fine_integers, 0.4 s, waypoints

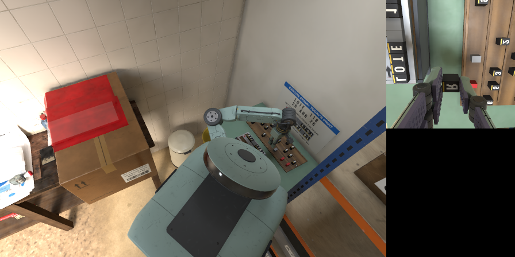R 598 -38 155, 4 -2 -100, 90 -42 4, 21. Base. Camera -184 -56 1209, 45 35 -82, 62 -79 0
59826,-3784,15522,26204,16653,329,2143,0,0,0

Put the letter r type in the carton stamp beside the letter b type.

54120,5682,16210,26167,16641,370,1659,-1,2,0
